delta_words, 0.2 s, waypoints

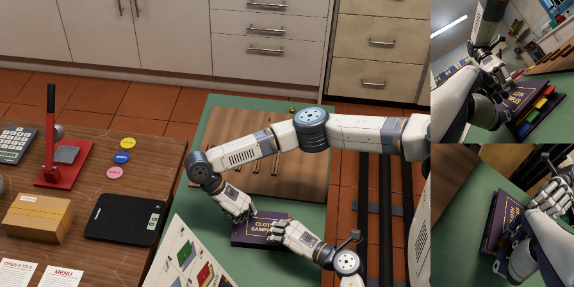R 17 1274 974, 0 100 0, 94 0 -34, 6, tips 16 32 106, 18 61 107, 6 45 63, -10 43 56, -22 41 51. L 126 1256 897, -56 69 45, 55 72 -42, 14, tips 16 -33 123, 21 -62 126, 4 -62 125, -12 -63 122, -28 -65 109. Base. Camera 1304, -3 71 71, 100 4 0

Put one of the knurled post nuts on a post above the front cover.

R down 5 away 1 tipaway 0 close 6t501506498i502492496m500499501r500499500l501500501 L down 11 near 1 tipnear 1 tipright 1 open 31t498531503i500500500m500500500r500499500 B500500500
